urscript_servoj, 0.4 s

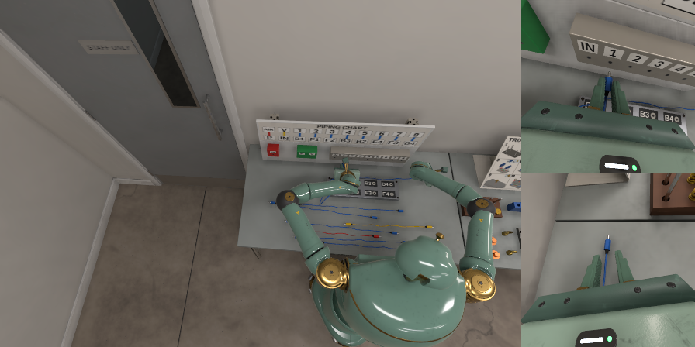R joints 92 24 -112 68 92 -110 -18, 609 -322 54, 18 -67 -72, -96 -27 0, 26. L joints 99 38 -104 110 61 -81 -70, 596 148 157, 74 -1 -68, -1 -100 0, 13. Torso joints 322. Base. Camera -49 387 1520, 39 11 -91, 9 -99 -8
servoj([1.6011, 0.4233, -1.9488, 1.1885, 1.6072, -1.9205, -0.3120]) # right
rq_move(195) # right
servoj([1.7336, 0.6553, -1.8137, 1.9252, 1.0677, -1.4181, -1.2130]) # left
rq_move(225) # left
set_torso([0.322])
set_base([0.000, 0.000, 0.0000])

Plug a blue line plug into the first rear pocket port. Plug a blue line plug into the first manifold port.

servoj([1.6022, 0.4260, -1.9494, 1.1926, 1.6063, -1.9202, -0.3108]) # right
servoj([1.7356, 0.6574, -1.8120, 1.9185, 1.0701, -1.4107, -1.2236]) # left
rq_move(255) # left
